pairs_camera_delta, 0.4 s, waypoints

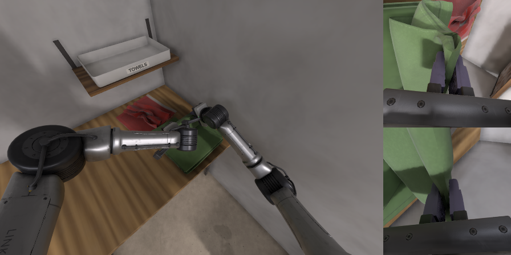R 18 -69 684, -44 -16 88, -43 -83 -36, 11. L -111 24 612, -55 -8 83, -42 -83 -36, 10. Base. Camera 666, 0 -61 -80

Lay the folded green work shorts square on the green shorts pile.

R: position x=+61 y=+101 z=+25 rotation rx=-1.3 ry=+1.0 rz=-0.7 grip=-4 | L: position x=+61 y=+101 z=+24 rotation rx=-1.6 ry=+1.0 rz=-0.7 grip=-3 | base forward=+0 left=+0 turn_left=+0.0
